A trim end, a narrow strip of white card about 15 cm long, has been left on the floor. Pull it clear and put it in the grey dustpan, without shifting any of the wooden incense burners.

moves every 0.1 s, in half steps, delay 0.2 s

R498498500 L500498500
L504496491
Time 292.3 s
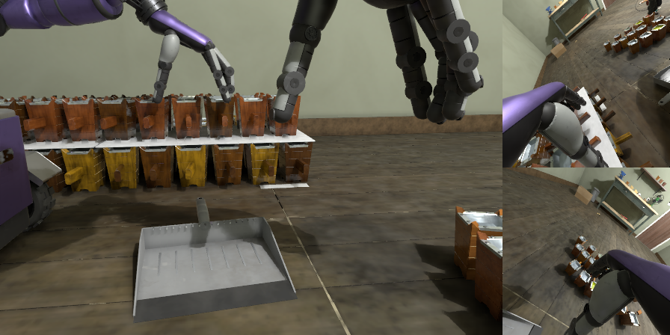C514 R536510368500600500599500511168t526482716i537682718m507683719r478684713l451681680e426448267 L457514511500600500401500489168t526518716i537318718m507317719r478316713l451319680e304452534

L511494474
L526494454502502498500
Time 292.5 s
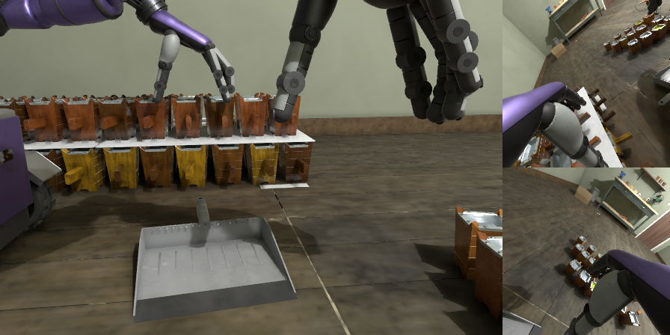C514 R536510368500600500599500511168t526482716i537682718m507683719r478684713l451681680e426448267 L457514511500600500401500489168t526518716i537318718m507317719r478316713l451319680e304452534

L543498441504506499500
L563504433507510497500
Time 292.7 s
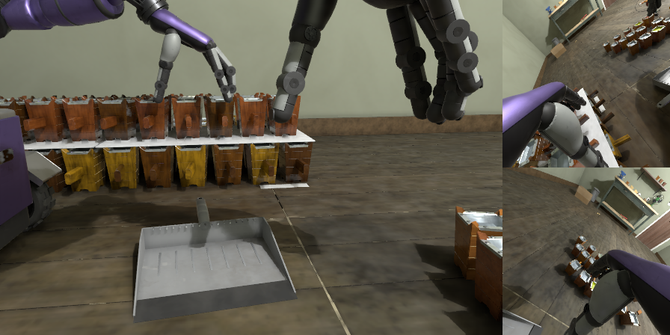C514 R535510368500600500599500511168t526482716i537682718m507683719r478684713l451681680e426448267 L459514507500600500401500489168t526518716i537318718m507317719r478316713l451319680e305453533

R500498500 L578510430507514495500
L585518432507518493500
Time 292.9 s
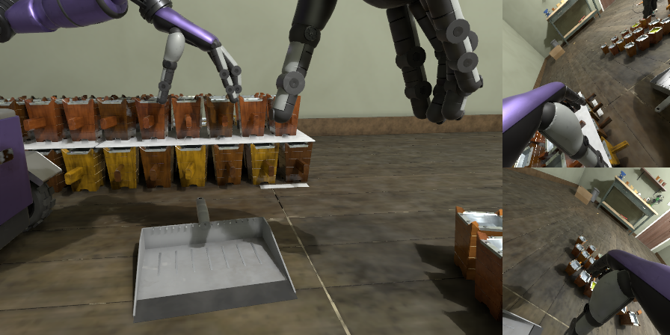C514 R536510368500600500599500511168t526482716i537682718m507683719r478684713l451681680e426448267 L464514500500600502400500491168t526519716i537318718m507317719r478316713l451319680e311456530

L588522440510520492500
L590526447510520490500
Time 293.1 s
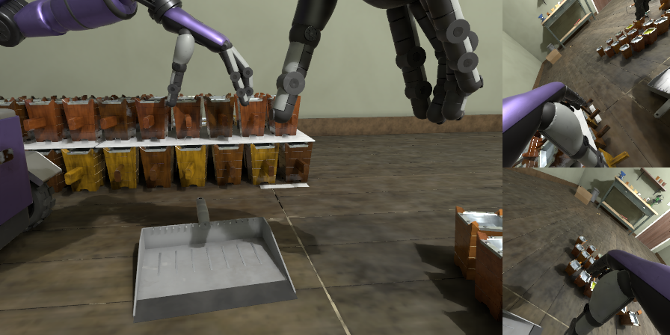C514 R536510368500600500599500511168t526482716i537682718m507683719r478684713l451681680e426448267 L473516493501600505400501497168t526519716i537318718m507317719r478316713l451319680e320459526

L592528449510522490500
L592530451511522488500
